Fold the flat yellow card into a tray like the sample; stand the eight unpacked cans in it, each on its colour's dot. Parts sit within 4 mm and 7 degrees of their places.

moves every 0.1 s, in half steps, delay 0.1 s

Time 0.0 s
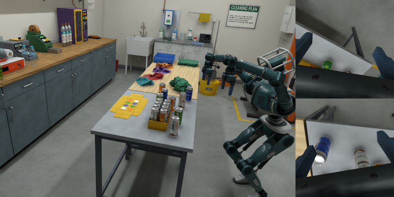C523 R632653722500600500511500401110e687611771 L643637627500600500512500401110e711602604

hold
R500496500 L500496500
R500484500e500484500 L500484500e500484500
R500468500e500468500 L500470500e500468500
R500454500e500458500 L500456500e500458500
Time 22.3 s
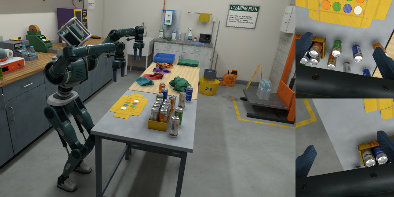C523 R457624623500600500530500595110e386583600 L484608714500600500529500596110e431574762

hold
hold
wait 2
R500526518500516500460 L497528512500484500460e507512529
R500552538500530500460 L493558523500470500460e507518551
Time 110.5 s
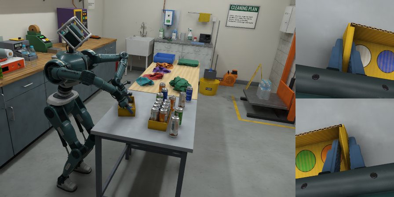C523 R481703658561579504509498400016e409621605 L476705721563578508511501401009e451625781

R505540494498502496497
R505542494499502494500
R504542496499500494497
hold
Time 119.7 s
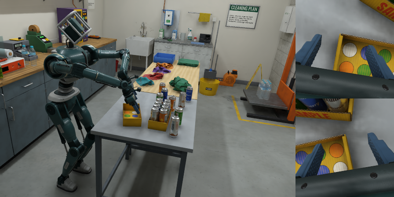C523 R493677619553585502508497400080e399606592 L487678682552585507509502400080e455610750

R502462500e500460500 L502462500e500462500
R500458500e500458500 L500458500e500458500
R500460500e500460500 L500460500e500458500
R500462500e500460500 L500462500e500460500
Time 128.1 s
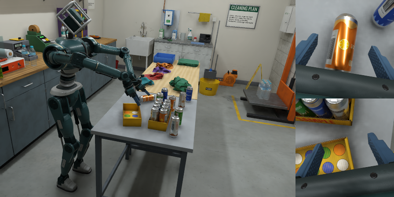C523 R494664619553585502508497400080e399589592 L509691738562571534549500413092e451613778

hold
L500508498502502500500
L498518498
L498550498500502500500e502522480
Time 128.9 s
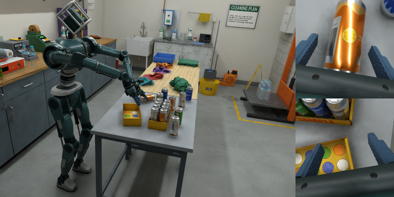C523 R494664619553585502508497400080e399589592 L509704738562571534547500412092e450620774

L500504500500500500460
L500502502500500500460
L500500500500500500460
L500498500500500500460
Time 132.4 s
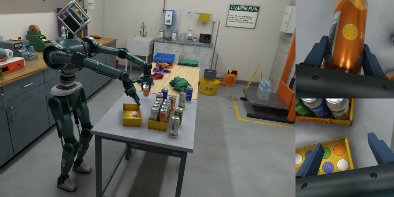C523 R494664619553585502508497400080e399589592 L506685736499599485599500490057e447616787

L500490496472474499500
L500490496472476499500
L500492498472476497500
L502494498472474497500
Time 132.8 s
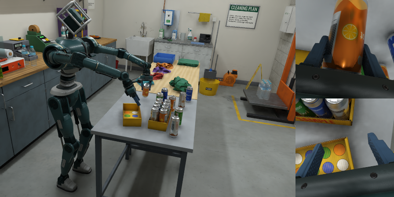C523 R494664619553585502508497400080e399589592 L506684735503594465600500509057e442618794

L502494498472474495500e474500537
L502494498475474493500
L502496498475474493500
L500498498473474493500
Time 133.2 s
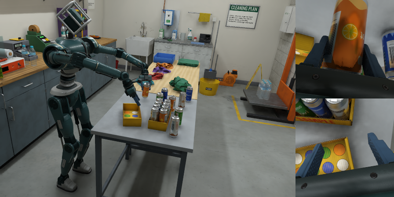C523 R494664619552585502508497400080e399590592 L507683735515585449596499528057e437619802

L502500498473474489500
L502502500477476490500
L500512500487486495500
L500520500494494497500
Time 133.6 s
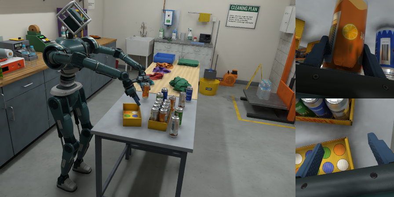C523 R494664619553585502508497400080e399589592 L507684734531573439589500545057e431621808

L500520498
L500518500500500500535
L500512500
L498510502
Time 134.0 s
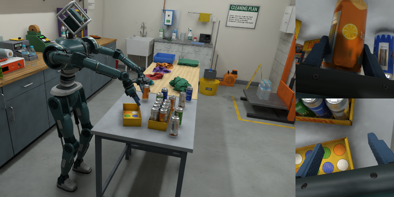C523 R494664619553585502508497400080e399589592 L508688734534570438588500548061e430623807

hold
L500504500
hold
hold
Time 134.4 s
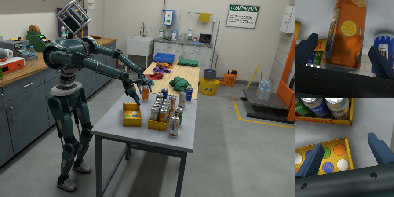C523 R493664619553585502508497400080e399589592 L507689734534571438588500548092e430624807

hold
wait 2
L500502500
hold
hold
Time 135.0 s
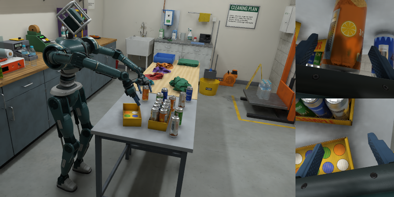C523 R493664619553585502508497400080e399589592 L507689734534571438588500547092e430624807

hold
L500456500
L500414500
L500392502
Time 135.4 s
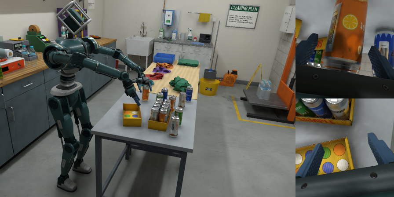C523 R494664619552585502508497400080e399590592 L508684734534571438588500548092e430623808

L498398500504500502500
L500404502511500507500
L500416504521500512500
L498446504527498515500
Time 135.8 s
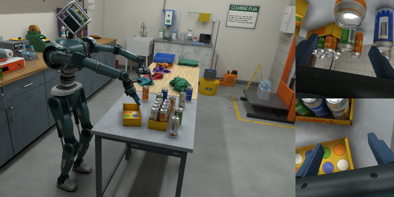C523 R493664619553585502508497400080e399589592 L507663735532575442588500548092e430614811

L496474504530498517500
L497490506532498520500
L497492508532498520500
L495494508532498518500
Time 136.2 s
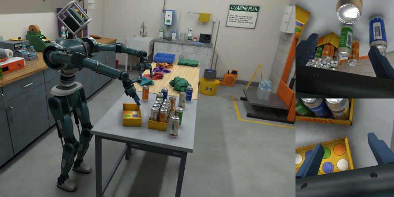C523 R493664619553585502508497400080e399589592 L506657736521589461587501550092e436609806

L495494508532496518500
L497496508532496518500
L497496508532498518500
L495494508532498518500
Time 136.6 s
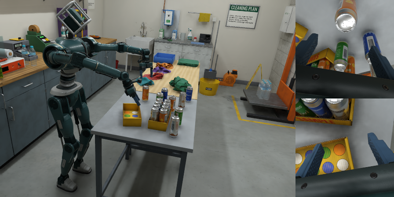C523 R493664619553585502508497400080e399589592 L506655738510598483585500552092e443606797

L495494508528498517500
L497496506519498510500
hold
hold
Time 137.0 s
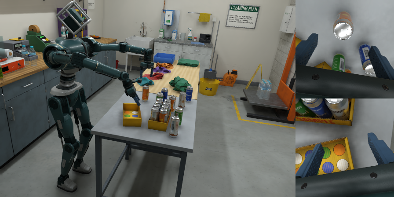C523 R494664619553585502508497400080e399589592 L505654739500600500585500553092e448603788

L500506498500516500488
L500512498500530500500
L500516498500536500500
L500514498500538500500
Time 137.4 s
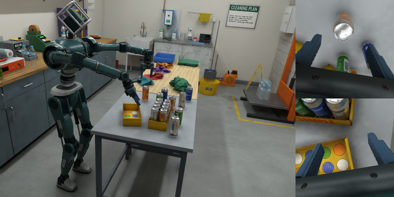C523 R493664619553585502508497400080e399589592 L505656738500600500591500541080e448603787

L500514498500538500500
L502514498500536500500
L502514498500538500500
L502514498500538500500
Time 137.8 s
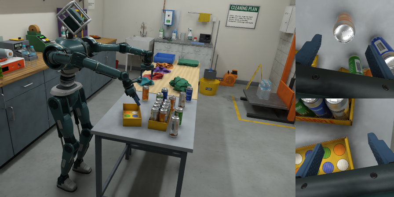C523 R493664619553585502508497400080e399589592 L505659738500600500599500515080e448605787

L500514498500536500500
L500514498500536500500
L500514498500538500500
L500514498500536500500
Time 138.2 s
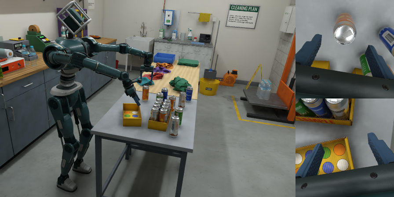C523 R493664619553585502508497400080e399589592 L505662738500600500599500487080e448606787

L500514496500536500500
L502514496500536500500
L502514498500538500500
L500514500500536500500
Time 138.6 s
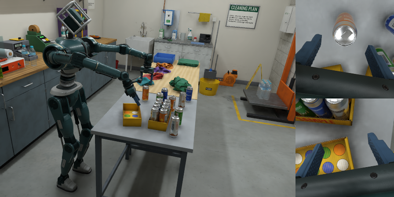C523 R493664619553585502508497400080e399589592 L506665737500600500592500461080e449607786

L500514500500536500500
L502514498500536498500
L502514498500536498500
L500514498500538500500
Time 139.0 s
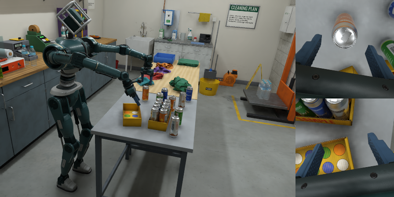C523 R493664619553585502508497400080e399589592 L506668737500600500578500438080e449608785

L500512498500536500500e502498496
L500512498500534500500
L502508498500522500500
L500504500
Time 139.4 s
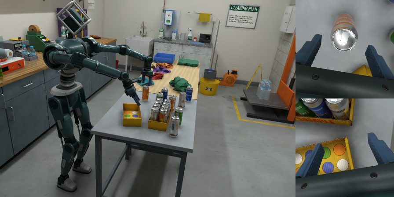C523 R493664619553585502508497400080e399589592 L506670737500600500560500420080e449608785

hold
hold
L498522500
L496546500
L496560500
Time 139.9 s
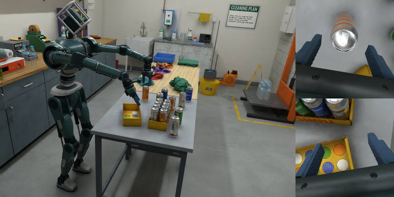C523 R493664619553585502508497400080e399589592 L506672737500600500559500419080e449609785

L498556500498500500500
L498540500
L498522500500500500460
L500510500500500500460
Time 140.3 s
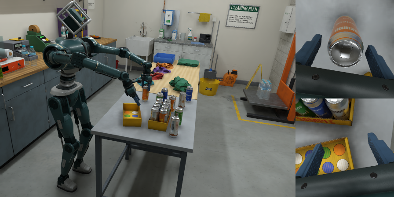C523 R493664619553585502508497400080e399589592 L505683737500600500559500419080e449614784

L500504500500500498460
L500500500500500498460
L500500500500500500460
L500500500500500500490
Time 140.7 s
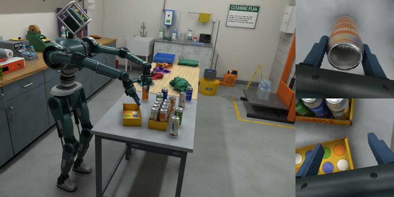C523 R493664619553585502508497400080e399589592 L505684736500600500559500419058e448615784

L500500500500500500490
L500500500500500500490
hold
hold
L492460483500506500500
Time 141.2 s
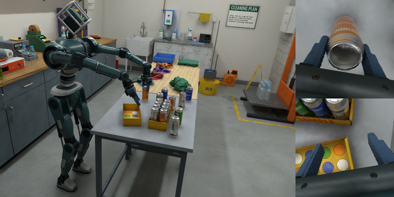C523 R493664619553585502508497400080e399589592 L505684736500600500559500419058e449615783

L480422464500514500500
L468412438498522500500
L458428423500530500500
L455438413500534500500
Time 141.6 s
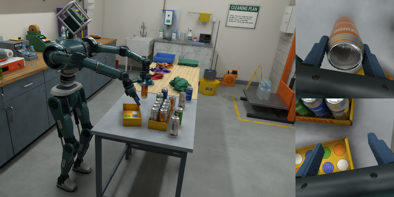C523 R493664619553585502508497400080e399589592 L501673730500600500551500414058e449610783

L455442413500534500500
L451450410500534500500
L449460408500534500500e513480449
L446476402498534500500e515486437
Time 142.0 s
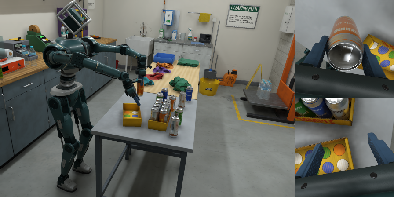C523 R494664619553585502508497400080e399589592 L492661711500600500529500404058e453606775

L446490400500534500500e511496431
L446504402500534500500e508504428
L448508402500534500500e504504424
L446514402498532500500e500508422
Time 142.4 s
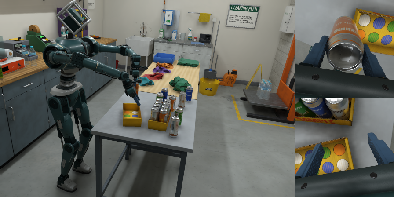C523 R494664619553585502508497400080e399589592 L481659690500600500504500400058e455605761

L449512408500526500500e497504419
L468508442500516500500
L488500481
L500498500
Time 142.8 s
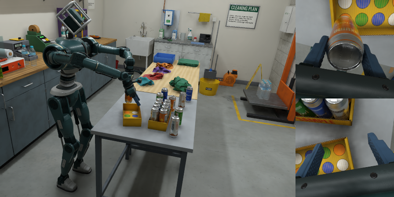C523 R493664619553585502508498400080e399590592 L471662672500600501485501401058e455606745

hold
L500500500
L496512502
L493530505
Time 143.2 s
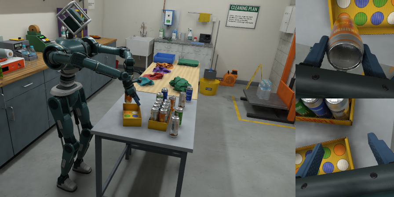C523 R494664619553585502508497400080e399590592 L471662672500600500485500401058e455606745

L493550505
L496564504
L496572502
L498572500
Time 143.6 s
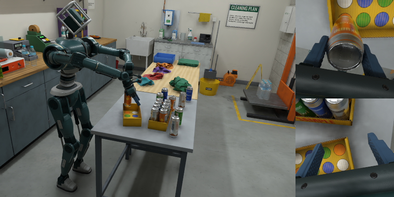C523 R494664619553585502508497400080e399590592 L470672673500600500485500401058e454611746

L498554500
L498532500500500500510
L500514500
L500508500
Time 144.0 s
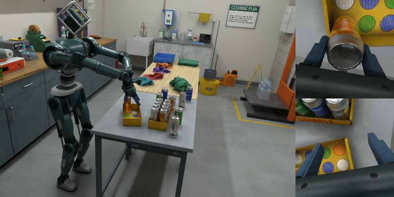C523 R494664619553585502508497400080e399590592 L470684673500600500485500401061e453617745

hold
hold
hold
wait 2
L500456502
